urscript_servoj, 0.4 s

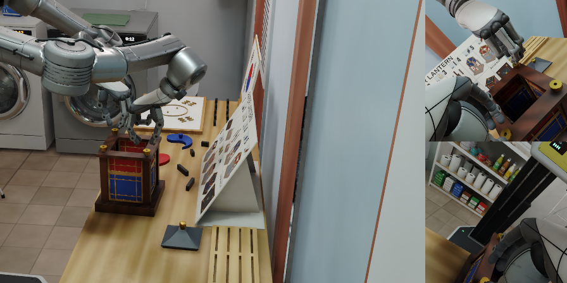R joints 73 28 -70 77 112 -103 -113, 578 -63 229, -1 0 -100, -100 3 1, 24, tips 15 30 134, 25 71 135, 7 70 135, -11 43 71. L joints 42 40 -74 138 13 -95 82, 465 65 216, 0 -1 -100, -98 21 0, 18, tips 16 -34 133, 25 -68 135, 7 -69 134, -11 -44 69. Torso joints 851. Base. Camera 848 -1397 842, -6 91 -41, 100 9 4
servoj([1.2812, 0.4806, -1.2182, 1.3479, 1.9581, -1.8030, -1.9659]) # right
rq_move(196) # right
set_thumb([0.015, 0.030, 0.134]) # right
set_index([0.025, 0.071, 0.135]) # right
set_middle([0.007, 0.070, 0.135]) # right
set_ring([-0.011, 0.043, 0.071]) # right
servoj([0.7275, 0.7042, -1.2937, 2.4117, 0.2278, -1.6662, 1.4292]) # left
rq_move(210) # left
set_thumb([0.016, -0.034, 0.133]) # left
set_index([0.025, -0.068, 0.135]) # left
set_middle([0.007, -0.069, 0.134]) # left
set_ring([-0.011, -0.044, 0.069]) # left
set_torso([0.851])
set_base([0.000, 0.000, 0.0000])

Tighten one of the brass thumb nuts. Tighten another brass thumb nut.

servoj([1.3081, 0.4589, -1.2750, 1.3047, 1.9603, -1.7686, -2.0237]) # right
rq_move(191) # right
set_thumb([0.015, 0.029, 0.134]) # right
set_middle([0.007, 0.072, 0.135]) # right
servoj([0.7284, 0.7053, -1.2927, 2.4136, 0.2312, -1.6661, 1.4281]) # left
rq_move(192) # left
set_thumb([0.015, -0.029, 0.134]) # left
set_index([0.025, -0.071, 0.136]) # left
set_middle([0.007, -0.071, 0.136]) # left
set_ring([-0.011, -0.043, 0.071]) # left
